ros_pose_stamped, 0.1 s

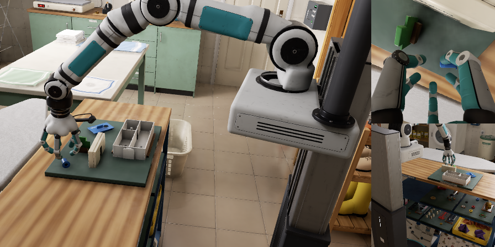R 732 93 947, 11 -11 -99, 27 96 -8, 54, tips 0 -35 147, 33 -11 147, 20 29 147, -21 28 147, -33 -11 147. Camera 79 922 1582, 23 -86 -45, -95 -30 9
pose: {position: {x: 0.7323, y: 0.0927, z: 0.9466}, orientation: {x: 0.135, y: 0.988, z: -0.047, w: 0.063}}
gripper: {position: 0.0541}
thumb: {thumb_x: 0.0000, thumb_y: -0.0350, thumb_z: 0.1466}
index: {index_x: 0.0335, index_y: -0.0110, index_z: 0.1466}
middle: {middle_x: 0.0203, middle_y: 0.0288, middle_z: 0.1468}
ring: {ring_x: -0.0206, ring_y: 0.0281, ring_z: 0.1466}
little: {little_x: -0.0331, little_y: -0.0107, little_z: 0.1466}

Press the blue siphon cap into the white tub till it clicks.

pose: {position: {x: 0.7332, y: 0.0909, z: 0.9452}, orientation: {x: -0.010, y: 0.998, z: -0.045, w: 0.043}}
gripper: {position: 0.0546}
thumb: {thumb_x: 0.0000, thumb_y: -0.0348, thumb_z: 0.1466}
index: {index_x: 0.0334, index_y: -0.0105, index_z: 0.1466}
middle: {middle_x: 0.0202, middle_y: 0.0288, middle_z: 0.1469}
ring: {ring_x: -0.0207, ring_y: 0.0282, ring_z: 0.1465}
little: {little_x: -0.0329, little_y: -0.0110, little_z: 0.1466}
